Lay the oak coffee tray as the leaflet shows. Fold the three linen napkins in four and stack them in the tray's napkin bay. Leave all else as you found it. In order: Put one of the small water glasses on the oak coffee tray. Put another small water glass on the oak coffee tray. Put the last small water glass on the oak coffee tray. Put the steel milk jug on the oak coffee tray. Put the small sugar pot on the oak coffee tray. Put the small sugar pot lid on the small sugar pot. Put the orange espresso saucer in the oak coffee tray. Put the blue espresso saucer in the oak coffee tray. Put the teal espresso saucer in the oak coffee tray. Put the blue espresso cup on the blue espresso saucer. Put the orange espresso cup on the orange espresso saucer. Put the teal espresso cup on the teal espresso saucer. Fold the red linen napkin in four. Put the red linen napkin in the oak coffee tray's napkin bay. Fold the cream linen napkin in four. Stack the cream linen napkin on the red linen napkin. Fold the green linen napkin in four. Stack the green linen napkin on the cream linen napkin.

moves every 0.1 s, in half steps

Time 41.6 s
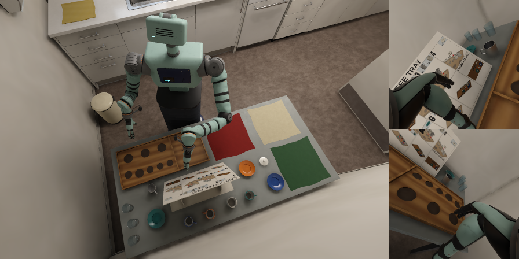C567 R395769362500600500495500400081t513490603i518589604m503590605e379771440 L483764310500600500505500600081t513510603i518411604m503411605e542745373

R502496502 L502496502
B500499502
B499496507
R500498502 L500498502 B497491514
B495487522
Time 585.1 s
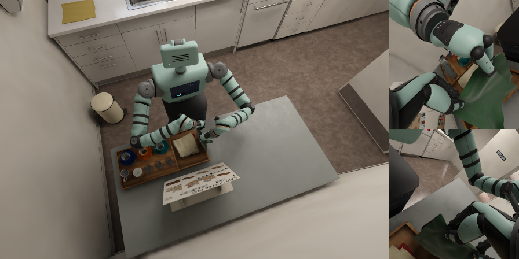C567 R503763363500600500595500531000t512527605i517539604m505541606e414738333 L510764342500600500595500532000t515471605i518461605m504463605e580751392

hold
hold
hold
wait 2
R500500502 L498500502
R497506504 L498504502
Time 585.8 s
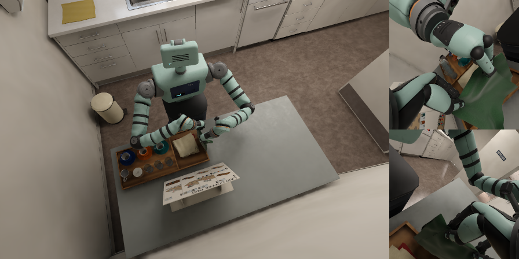C567 R503764363500600500595500531000t512527605i517539604m505541606e414738333 L510764342500600500595500532000t515471605i518461605m504463605e580751392

R495510503 L498510502
R498514502500498502500 L496514501
R500516502e501522506 L498516502
R499518504e500524508 L502516502
R503518505500500500500 L504518503
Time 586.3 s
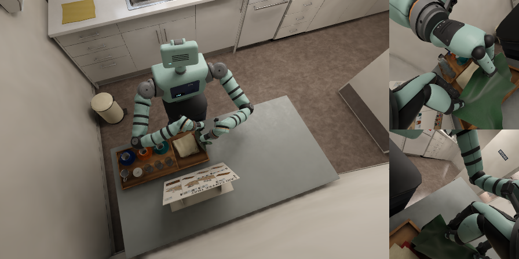C567 R502768363500600500595500532000t512527605i517539604m505541606e414742334 L510768341500600500595500532000t515471605i518461605m504463605e579754393

R507518505 L507518505
R511516506 L511514506
R513512507 L513512507
R515510509 L515510507e504516513
R517508509 L517508507
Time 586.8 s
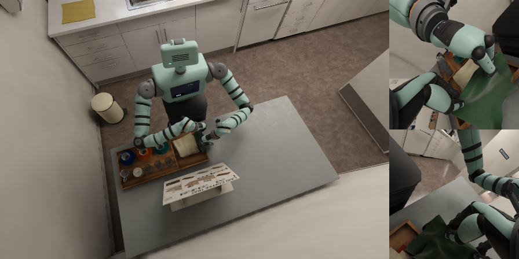C567 R506773364500600500595500532000t512527605i517539604m505541606e417746335 L513773343500600500595500532000t515471605i518461605m504463605e580758397

R519504510 L519504508
R519500508 L521500508
R520500510 L520498510
R520498510 L519498510
R517498507 L517498507
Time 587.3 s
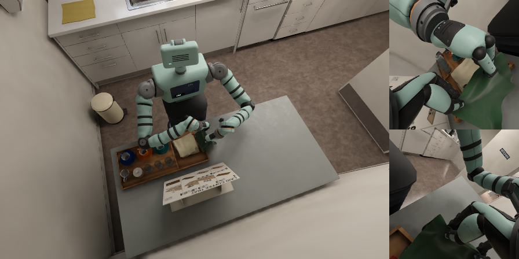C567 R512774366499600500595501532000t512527605i517539604m505541606e423747335 L518774345500600500595500532000t515471605i518461605m504463605e584758401

R513498507 L513496505
R509498506 L509496504
R505496505 L507498505
hold
R500498502
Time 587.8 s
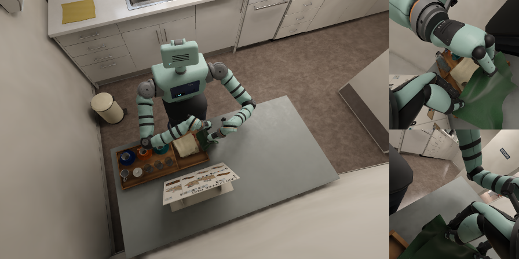C567 R514774367500600500595500532000t512527605i517539604m505541606e426747335 L521774345500600500595500532000t515471605i518461605m504463605e586758403

hold
hold
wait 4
R486492497 L488492498
R475488493500502498500 L475488493
R469488492 L469490490
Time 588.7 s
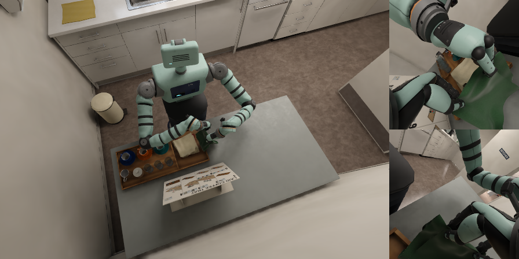C567 R512773366500600500595500531000t512527605i517539604m505541606e423746335 L519773345500600500595500532000t515471605i518461605m504463605e584757401

R474492495 L477492494498500500500
R513494509 L513494507
R547496519 L545496519e523504531
R534498515
R498498502 L498498502
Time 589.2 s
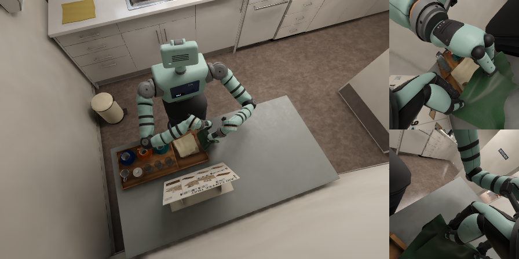C567 R515773367500600500595500531000t512527605i517539604m505541606e426745335 L522773346500600499595500532000t515471605i518461605m504463605e586757403

R463498489500500500500e465508502 L463496489
R452496487 L452496485
R496498501 L496496499
R546498517 L546496517
R543496518 L543498518
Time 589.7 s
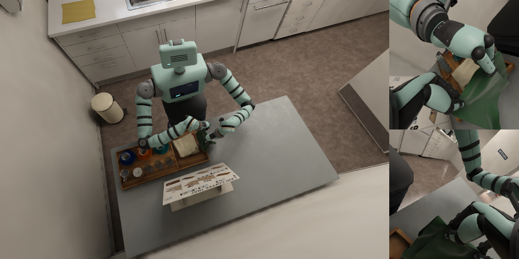C567 R513773366500600501595499531000t512527605i517539604m505541606e425746335 L520772345500600500595500532000t515471605i518461605m504463605e586757402

R515498509 L515498507
R496498501 L494498499
hold
R492496500
L500496502
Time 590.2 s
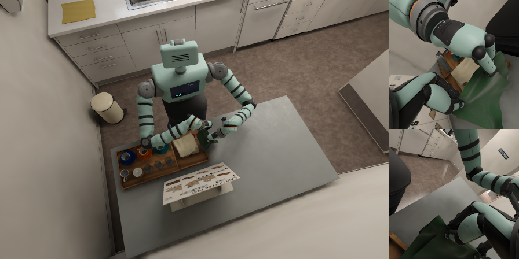C567 R514773367500600500595500531000t512527605i517539604m505541606e426746335 L521773345500600499595500532000t515471605i518461605m504463605e586757403

hold
hold
hold
hold
hold
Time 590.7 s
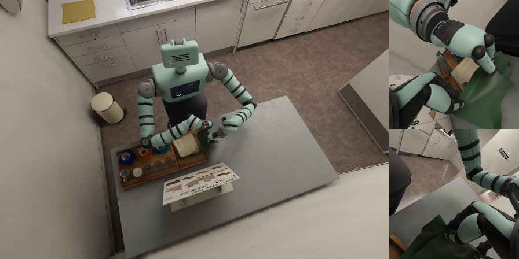C567 R515773367500600500595500531000t512527605i517539604m505541606e426746335 L522773345500600499595500532000t515471605i518461605m504463605e586757403

hold
hold
hold
R496498501 L496498501
R478496496 L478496496
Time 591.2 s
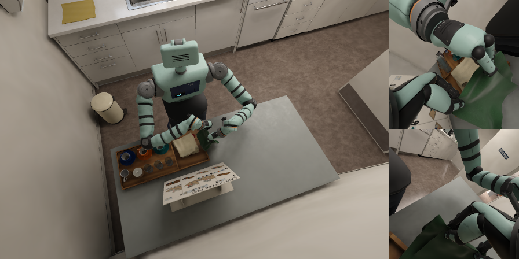C567 R515773367500600500595500531000t512527605i517539604m505541606e426746335 L522773345500600499595500532000t515471605i518461605m504463605e586757403

R461494489498498500500 L461494491502502500500
R450496486 L450494486
R461496489 L461494489e472506476
R538496513e544506502 L538496513e519506526
R603498538e613506505 L603498536e560500570
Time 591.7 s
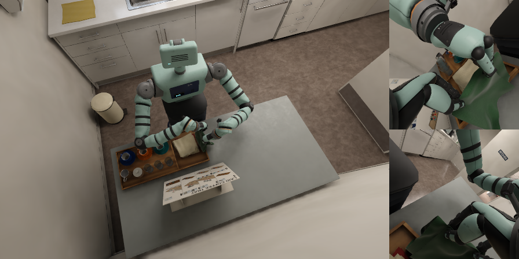C567 R510772365501600500595499532000t512527605i517539604m505541606e422746335 L517772344500600501595499531000t515471605i518461605m504463605e584757400

R559498523500500502500 L559498523
R472498495 L472498495
R417496474 L417496474
R421496475 L421496475
R515498507 L515496507e513504519
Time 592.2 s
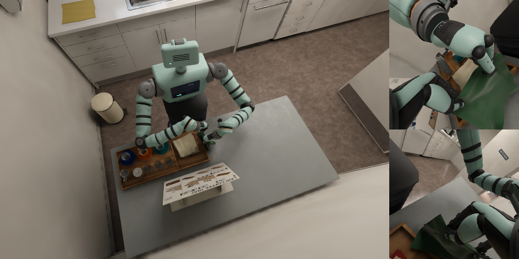C567 R506772364501600500595499532000t512527605i517539604m505541606e417745335 L513772342500600501595500531000t515471605i518461605m504463605e581756397

R603498538 L603496538e558504570
R568496527 L568498527
R478498498 L480500496
R417496474e416508500 L417496474
R419496475 L419494475
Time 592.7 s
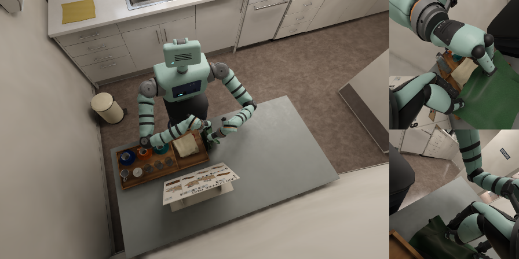C567 R511772365500600500595500532000t512527605i517539604m505541606e420746335 L518772344499600500595501531000t515471605i518461605m504463605e583756399

R515498507 L515496507
R609498539 L609498539e563502575
R580498531 L582498532
R499498506 L501498504
R463496489 L463496489
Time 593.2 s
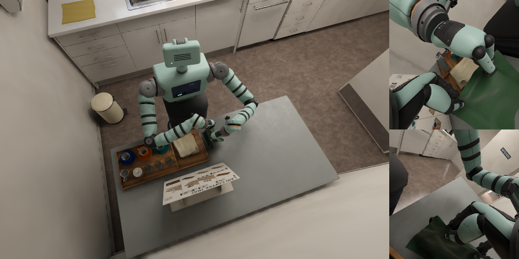C567 R518772368499600499595501532000t512527605i517539604m505541606e428745335 L526772347499600500595501531000t515471605i518461605m504463605e587756404

L471496490
hold
R503498505 L505498505
hold
hold
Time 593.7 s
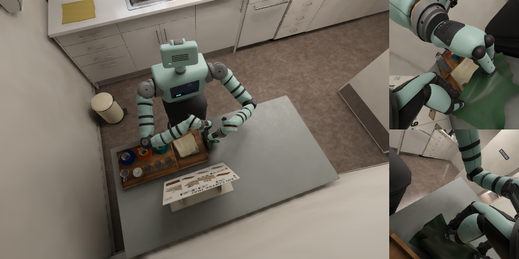C567 R515772367500600500595500532000t512527605i517539604m505541606e427745335 L522772346500600500595500531000t515471605i518461605m504463605e586756403

hold
hold
L494496499
R496496499 L494496499
hold
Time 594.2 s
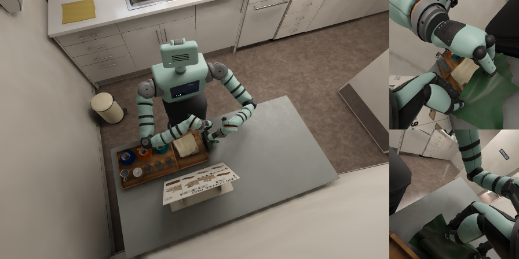C567 R515772367500600500595500532000t512527605i517539604m505541606e426745334 L522772345500600500595500531000t515471605i518461605m504463605e586756402

R498498502
hold
hold
hold
hold
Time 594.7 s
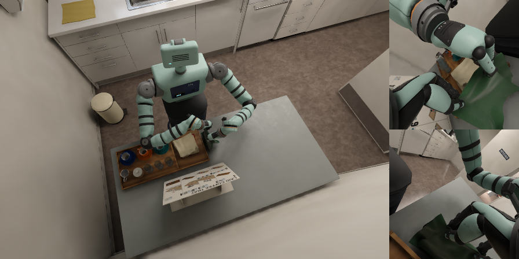C567 R514772366500600500595500532000t512527605i517539604m505541606e426745334 L522772345500600500595500531000t515471605i518461605m504463605e586756402

hold
hold
hold
hold
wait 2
B498503500
